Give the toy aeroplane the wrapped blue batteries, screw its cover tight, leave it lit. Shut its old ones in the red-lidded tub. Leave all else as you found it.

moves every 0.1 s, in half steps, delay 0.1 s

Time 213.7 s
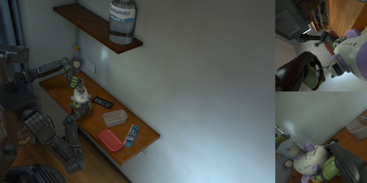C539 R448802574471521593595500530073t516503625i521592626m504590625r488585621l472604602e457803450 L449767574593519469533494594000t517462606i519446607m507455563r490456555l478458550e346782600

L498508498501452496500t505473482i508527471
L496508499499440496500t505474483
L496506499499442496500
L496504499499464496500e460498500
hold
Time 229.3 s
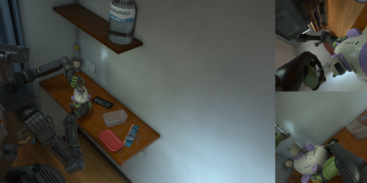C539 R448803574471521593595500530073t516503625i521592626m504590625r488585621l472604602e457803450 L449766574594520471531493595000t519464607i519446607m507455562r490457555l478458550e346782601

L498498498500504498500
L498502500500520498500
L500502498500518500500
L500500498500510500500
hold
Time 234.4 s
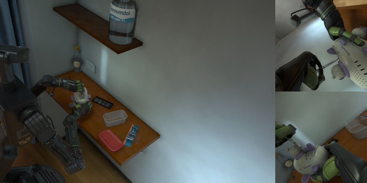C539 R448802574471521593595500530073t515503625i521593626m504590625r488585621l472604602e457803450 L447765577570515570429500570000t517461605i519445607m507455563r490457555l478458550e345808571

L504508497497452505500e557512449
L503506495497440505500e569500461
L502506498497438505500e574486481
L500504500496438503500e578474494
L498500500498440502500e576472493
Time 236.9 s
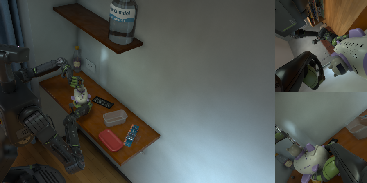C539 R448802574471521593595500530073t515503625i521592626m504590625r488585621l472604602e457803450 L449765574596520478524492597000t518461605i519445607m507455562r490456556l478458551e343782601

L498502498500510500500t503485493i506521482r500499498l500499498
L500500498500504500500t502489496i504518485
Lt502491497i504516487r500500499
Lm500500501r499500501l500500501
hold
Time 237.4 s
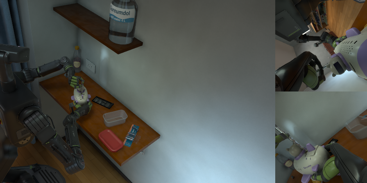C539 R448802574471521593595500530073t515503625i521592626m504590625r488585621l472604602e457803450 L449766574593519468534492594000t518462606i519445607m507454560r490456554l478457549e346781601

L498496498500494500500t502489495m500501502r500500501
L497494496500478502500
L495494497500476502500
L495498497500500500500
L498502498500520498500
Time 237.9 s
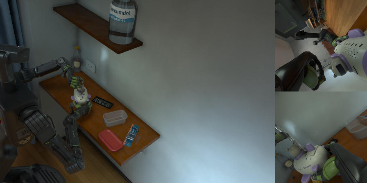C539 R448802574471521593595500530073t515503625i521592626m504590625r488585621l472604602e457803450 L448765574596520479523492597000t518463607i519446607m507455562r490456555l477457550e342782601

L500502500500520498500
L500502498500510500500
L497500496500504500500
hold
hold
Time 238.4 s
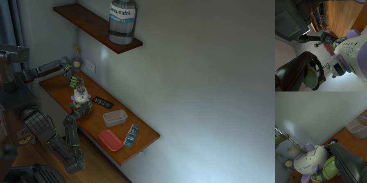C539 R448802574471521593595500530073t516503625i521592626m504590625r488585621l472604602e457803450 L448767574593520468534492594000t518463607i519446607m507455562r490456555l477457550e346782601

hold
L500506502496500503500e496498503
L501512506492494503500
L501512504494472501500
L498510498498452498500t502484492i504518485l501501501
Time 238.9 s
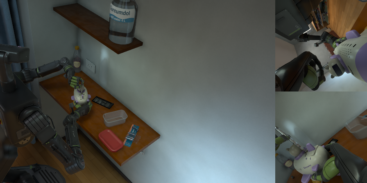C539 R448802574471521593595500530073t516503625i521592626m504590625r488585621l472604602e457803450 L448767575594519471530496595000t518463607i519446607m507455562r490456555l477457550e345782601

L495508497500442498500t503481489i505520482
L495508497498440498500t504478486i506522479
L497506496498446498500t505476484i507524476e446492502
L497506496500454498500t505474482i507526473
L499506494500460500500t506473482i508527472e491522483
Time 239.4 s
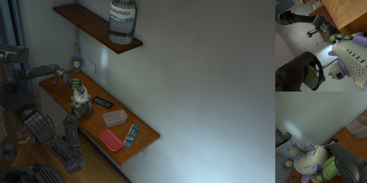C539 R448802574471521593595500530073t515503625i521593626m504590625r488585621l472604602e457803450 L448767576597516520480498598000t517462605i519445607m507455562r490456555l478458551e330783600

L499506492498458500500e520570444
L501506492498454500500e543600411
L501506496498448500500e557598394
L502506498496442503500
L498506500494450501500e560562400
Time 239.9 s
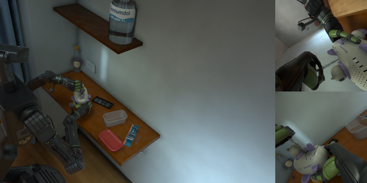C539 R448802574471521593595500530073t515503625i521593626m504590625r488585621l472604602e457803450 L448766576581516557442500582000t517461605i519444607m507455562r490456555l478458551e337800585

L496506501496472501500
hold
L498506500
hold
hold
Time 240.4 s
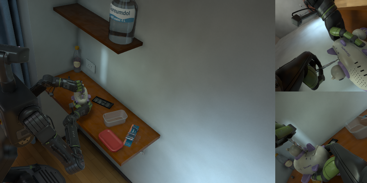C539 R448802574471521593595500530073t515503625i521593626m504590625r488585621l472604602e457803450 L447766577570517570429502570000t517461605i519444607m507455562r490456555l478458551e345808572

hold
L502508500498474502500e527512464
L502508500497450505500e559512451
L504506497495440505500e571500463
L502504500497438505500e576484482
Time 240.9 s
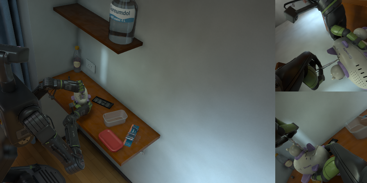C539 R448802574471521593595500530073t515503625i521593626m504590625r488585621l472604602e457803450 L447766578552519583415502552000t517460605i519444607m507455562r490456555l478458551e352809567

L500504500497436505500e580472496
L498500500498440502500e578470492
L496488499500462502500
L496476499500492502500
L500478500501532506500t505476484i508527472
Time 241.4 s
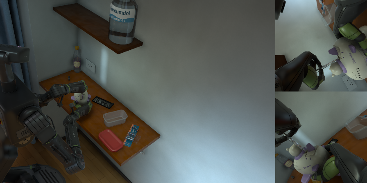C539 R448802574471520593595500530073t515503625i521592626m504590625r488585621l472604602e457803450 L446765578510522597401500511000t518460605i519444607m507455562r490456555l478458551e371803564

L502492502504564512500t504480488i507525476m500499499l500499499
L500500502505578509500t503484492i506522480m500499498r499499498e413488594
L496500503503576504500t503485492i505521481m500499499r499500499
L496498501500572500500t503481489i506523478
L496498499500570500500t504478486i507525475m500501501r500501501e402456577
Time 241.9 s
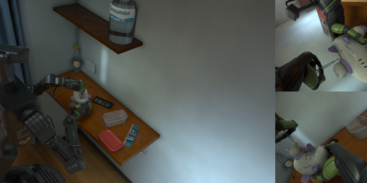C539 R448802574471521593595500530073t515503625i521592626m504590625r488585621l472604602e457803450 L449764577561521576423492563000t518461606i519445607m507454561r489456555l478457550e356800581

L496498499498562498500t505475483i508526472l501501501
L496496501498556498500t505474482i508527471
L496498501498552498500m500500501
Ri499462495m502480496 L496498503498550498500t505475483e462444542
L496500503498552498500e489476518
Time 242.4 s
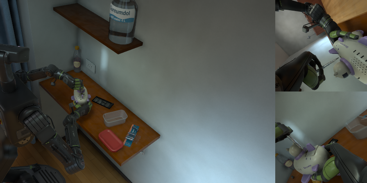C539 R448802574471521593595500530073t515503625i521592626m504590625r488585621l472604602e457803450 L449765575592521534467492594000t518461605i519444607m507455562r490457556l478458551e335785599

L496498503498554498500e518506495
L498498498500556498500
L497498496500558498500
L497498496500550498500
L497500496500540498500
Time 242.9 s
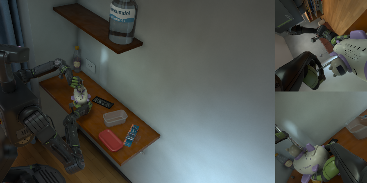C539 R448802574471521593595500530073t515503625i521592626m505590625r488585621l472604602e457803450 L449765575597521486516492598000t519461605i519445607m507455563r490457556l478458551e339783600

L497504496500528500500t503477485i507526473
L497502496500516500500t503481489i507524477m500499498r500499499l500499499
L497500496500508500500t502485493i506522481r500499498
Lt502489496i505519484m500499498
L500498498t501492497i504516486
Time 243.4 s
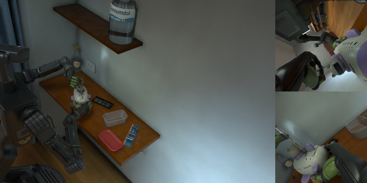C539 R448802574471521593595500530073t515503625i521592626m505590625r488585621l472604602e457803450 L448766574593520468534492594000t519461606i519445607m507454561r490456555l478458550e347782600

Lt501491496m500501501r500500501
L500498498500498500500
L500496498500486500500t501488495i504515487l501501501
L502494498500470500500
L500494498500482500500
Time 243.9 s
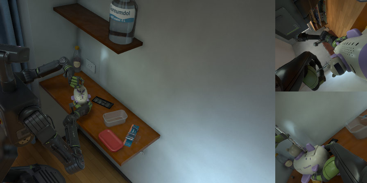C539 R448802574471521593595500530073t515503625i521592626m505590625r488585621l472604602e457803450 L449766574595520475527493596000t518464606i519446606m507455562r490456555l478458550e346783600

L498498498500510500500
L500502500500520500500
Rt505554487i498463495 L500504500500516498500
hold
L497498496500502500500
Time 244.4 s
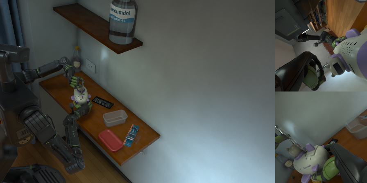C539 R448803574471521593595500530073t516503625i521592626m505590625r488585621l472604602e457803450 L449767574593520470532493594000t518464606i519446606m507455562r490456555l478458550e346783600

hold
hold
hold
L500506502496500501500
L503514504492498501500
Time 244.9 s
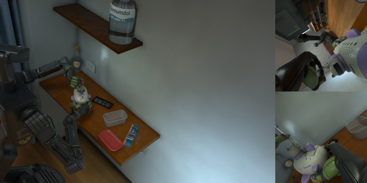C539 R448803574471521593595500530073t516503625i521592626m505590625r488585621l472604602e457803450 L449767574593520469532493594000t518464606i519446606m507455562r490456555l478458550e347783600

L500512500494476499500
L498510498498452498500t502484492i504518485m500500501
L495508497500440498500t504481490i505520483
L496506499500438498500t505478487i506522480
L498506498498446498500t505475484i506524477e446496502
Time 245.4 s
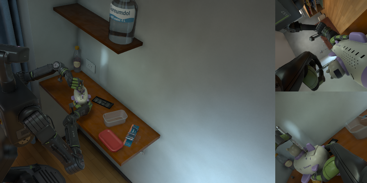C539 R448803574471521593595500530073t516503625i521592626m505590625r488585621l472604602e457803450 L449767576598517502498497600000t517463606i519446607m507455562r490456555l478458550e337787597

L497506496498454500500t505473482i507525474
L499506494500456500500t506473482i508526472e493524481
L499506492500454500500e521568440
L499506494498452500500e542586415
L500506498496446501500
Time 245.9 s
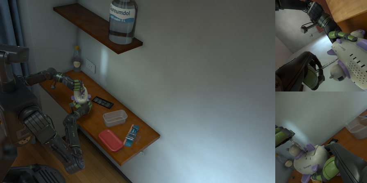C539 R448803574471521593595500530073t516503625i521592626m505590625r488585621l472604602e457803450 L448767576589516543457498590000t517461605i519445607m507455563r490456555l478458550e332793593

L500506498496442503500
L498506500496456503500e553550411
L496506501498478500500
hold
hold
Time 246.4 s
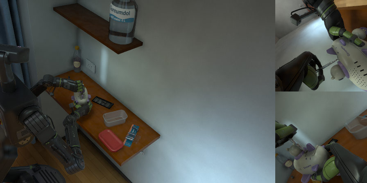C539 R448803574471521593595500530073t516503625i521592626m505590625r488585621l472604602e457803450 L448766577569517570429501570000t517461605i519444607m507455563r490456555l478458550e346807572

hold
hold
L502506500500474502500e525512468
L502506500498450502500e553512452
L501506496496440503500e567502462
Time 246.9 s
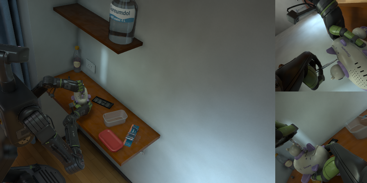C539 R448802574471521593595500530073t516503625i521592626m505590625r488585621l472604602e457803450 L448766578560518578421501561000t516461605i519444607m507455563r490456555l478458550e348808569

L500504498498438502500e574488481
L498504500498436502500e578476494
L498500500498440502500e578470492
L496488499498462502500
L496476499500492502500
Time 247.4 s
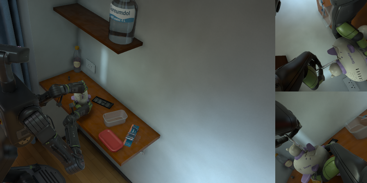C539 R448803574471521593595500530073t516503625i521592626m505590625r488585621l472604602e457803450 L446766579512521597401501512000t517461605i519444607m507455563r490456555l478458550e368804564

L498478502503532506500t506476485i508527473
L503490504504564512500t505480489i507525477m500500499r500500499l500499499
L501498504504578512500t504484492i506522480m500499498r500499498
L498498502503576506500t503485493i505521481r500500499
L498498498500572502500t504481490i507523479m499500500l500500501
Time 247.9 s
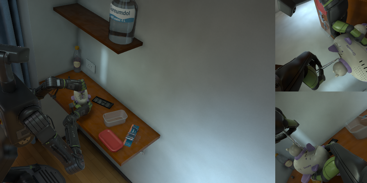C539 R448802574471521593595500530073t516503625i521592626m505590625r488585621l472604602e457803450 L448763578550520584415492552000t518461606i519445607m507454561r490456554l478458549e361802574

L497498496500570500500t504478487i507525476m500501501r500501501
L496498499498564498500t505475484i508526473e414448574
L496498501498556498500t505474482i508527471
L498498500498552498500m500500501
L498498500498550498500t505475483e460440546
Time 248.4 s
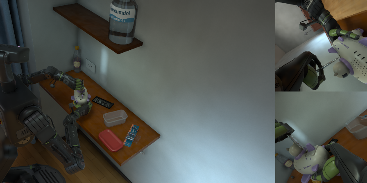C539 R448802574471521593595500530073t516503625i521592626m505590625r488585621l472604602e457803450 L449764576588521543458491590000t518461605i519445607m507455562r490457555l477458550e339790595

L496498503498552498500e485470520
L496498503498554498500t504477485i507526473l501500500e516504498
L497498496498556498500t504475483i508527471
L497498494500558498500
Rt503554487m500480497 L497498496500550498500
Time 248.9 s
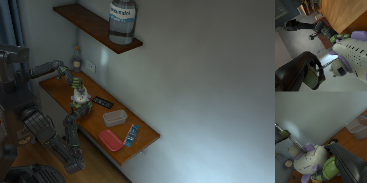C539 R448803574471521593595500530073t516503625i521592626m505590625r488585621l472604602e457803450 L449766575598521497505492600000t518461605i519445607m506455563r490457555l478458550e337784600

L497500496500540498500
L497502496500528498500t504477486i507526473
L497502496500516500500t504481489i507524477m500499498r500499499l500500499
L497502496500506500500t503485493i506522481r500499498l500499498
L500498498500502500500t502489496i505519484m500499498l500499499
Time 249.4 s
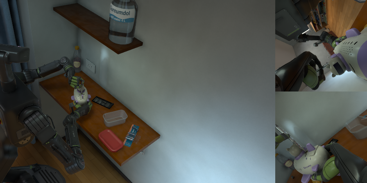C539 R448802574471521593595500530073t516503625i520592626m503590625r488585621l472604602e457803450 L449766574593520469533492594000t518461605i519445607m506454562r490456555l478458550e347783600

L500498498t501492497i504516486r499500500
Lt502491496m500501501l500501501
hold
L498496498500488500500t502488495i504515487m500501502r500500501l501501501
L498494498502472500500
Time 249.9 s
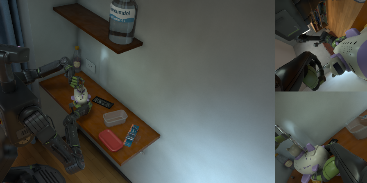C539 R448802574471521593595500530073t516503625i520592626m503590625r488585621l472604602e457803450 L449766574593520470532492594000t519464607i519446606m506455561r489456555l477458550e347783600

L498496498502482500500
L496500499500510500500
L498502500498522500500
L500502498500516500500
L500500498500508500500
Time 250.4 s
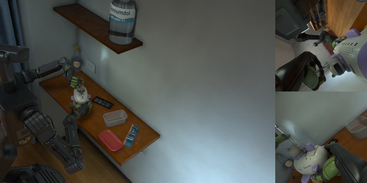C539 R448802574471521593595500530073t516503625i520592626m503590625r488585621l472604602e457803450 L449767574594520471531492595000t519464607i519446606m506455562r490456555l478458550e346783600

hold
hold
Rt502554487i500463496
L500498498502494500500
L501494496502478500500
L501490496502474500500
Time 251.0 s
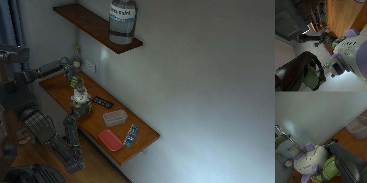C539 R448802574471521593595500530073t515503625i521592626m504590625r488585621l472604602e457803450 L449767574593520470532492594000t519464607i519446606m506455562r490456555l478458550e347783600

L498494498500496498500
L498502498500518498500
L500504498500520498500
L500500498500512500500
L498498498500506500500
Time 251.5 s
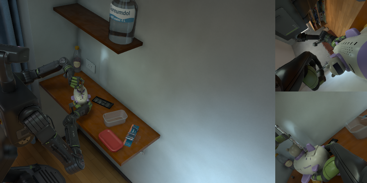C539 R448802574471521593595500530073t515503625i521592626m504590625r488585621l472604602e457803450 L449767574594519471531491595000t519464607i519446606m506455562r490456555l478458550e346784599

Lt501487494i503515488
hold
hold
L500508500496500501500
L498516502494496501500
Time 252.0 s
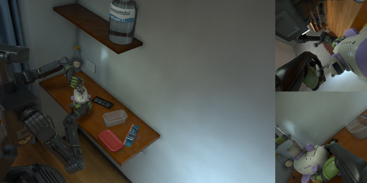C539 R448802574471521593595500530073t515503625i521592626m504590625r488585621l472604602e457803450 L449767574593519469533491594000t518464607i520446606m506455562r490456555l478458550e347783599

L498512500496476499500
L498508498498452498500t503483492i503517486e434520492
L497508496498440498500t504480488i504520483
L496508499498438498500t505477485i505522480
L498498498497444496500t506475483i506524477
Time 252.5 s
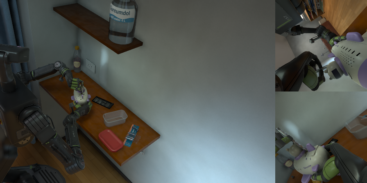C539 R448802574471521593595501530073t515503625i521592626m504590625r488585621l472604602e457803450 L449769575598517496505495600000t517463606i519446607m506455562r490456555l478458550e336787597

L499498496500452498500t506474482i507526474e470496501
L499498494500456500500t506472481i508526473
L499498494500458500500
L499498494498456498500t506473481
L499498496498452498500
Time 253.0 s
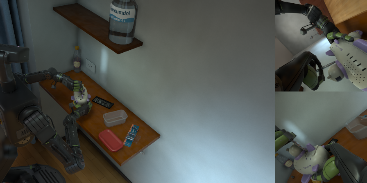C539 R448802574471521593595500530073t515503625i521592626m504590625r488585621l472604602e457803450 L448768576591515539461497592000t517461605i519445607m506455562r490456555l478458550e331791594

L502498498498444500500
L502498498496440501500e583572380
L500498498494438501500e583550390
L497498496496438503500e578520430
L498498498499438504500e580496466
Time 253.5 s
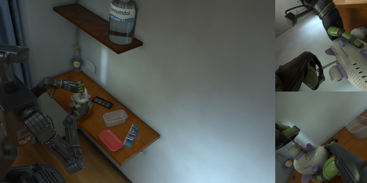C539 R448802574471521593595500530073t515503625i521592626m504590625r488585621l472604602e457803450 L448767578561517578421501562000t517461605i519445607m506455562r490456555l478458550e348809569

L500496500499438504500e583480487
L500496500498438502500e586474483
L498488498498452502500
L497474494498476502500t505475482i508528472
L499474496501510506500e511496494
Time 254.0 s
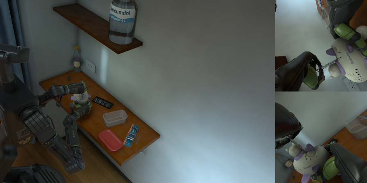C539 R448802574470520593595500530073t514503625i521592626m504590625r488585621l472604602e457803450 L446766579513520597401501513000t518460605i519444607m506455562r490456555l478458550e368805562

L502488502504546512500t505476484i508527473e465508521
L503498504504570514500t504480488i507525477m500499499r500500499e436504558
Rt504554487i499463495m501480496 L501500504503574510500t504484491i506522481m500499498r500499498l500499499
L498498502503572504500t503487493i505520483
L498500498500570500500t504483490i506522480m500501500r499500500
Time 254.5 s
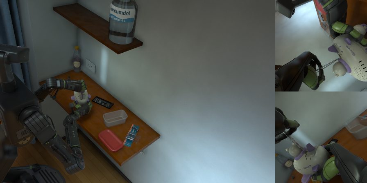C539 R448802574471521593595500530073t515503625i521592626m504590625r488585621l472604602e457803450 L448764578548520585414492550000t518461605i519445607m506454562r490456555l478458550e360804571

L496498499498568498500t504478486i507525476r500501501l500501501e415462582
L496498501498562498500t504474483i507526474m500501501
L496498501500558498500t505473481i508527472m500500501
L496498501500556500500e449438562
L496500503498558500500t505474482l501500500e477460534
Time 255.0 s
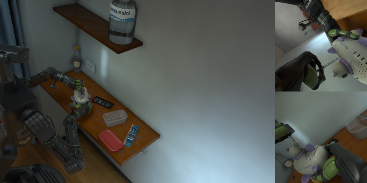C539 R448802574471521593595500530073t515503625i521592626m504590625r488585621l472604602e457803450 L449765576588519544457490590000t518461605i519445607m506455562r490457555l477458550e339793592

L496498503498560498500e511492506
L496498501498564498500e538504496
L495498497498564498500
L495498497498554498500
L498502498500540498500
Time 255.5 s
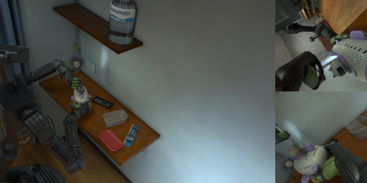C539 R448802574471521593595500530073t515503625i521592626m504590625r488585621l472604602e457803450 L449766575598520491511491599000t519461605i519445607m506455562r490457555l478458550e342788596

L498502498500526498500t503477485i507526474
L497502496500516500500t502481489i506524478m500499499r500499499l500499499
Lt502485492i506521482m500499498r500499498
Lt501489495i504518485
Lt501491497i504516487
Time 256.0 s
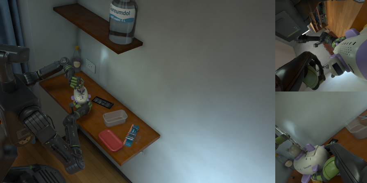C539 R448802574471521593595500530073t515503625i521592626m504590625r488585621l472604602e457803450 L448767574593519469533491594000t518461606i519445607m506454561r490456555l478457550e349786597

Lt501490496m500501501r500500501l501501501
hold
L498494498500486500500
L498490498500472502500
L496492499500486502500
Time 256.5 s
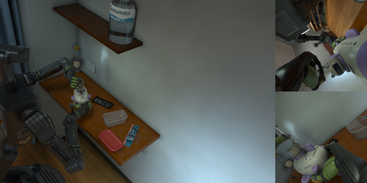C539 R448802574471521593595500530073t515503625i521592626m504590625r488585621l472604602e457803450 L449766574594519472530491595000t518463606i519446607m506455561r490456555l478458550e348787597

L496500501500512500500
L500502500500520498500
L502502498498516498500
hold
L498498498500502500500
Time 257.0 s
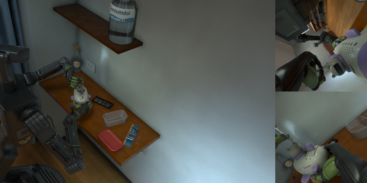C539 R448802574471521593595500530073t516503625i521592626m504590625r488585621l472604602e457803450 L448767574593519469533492594000t518463606i519446607m506455561r490456555l478458550e349786597

hold
hold
L498494498500484502500
L497492496500472502500
L495496497500490502500
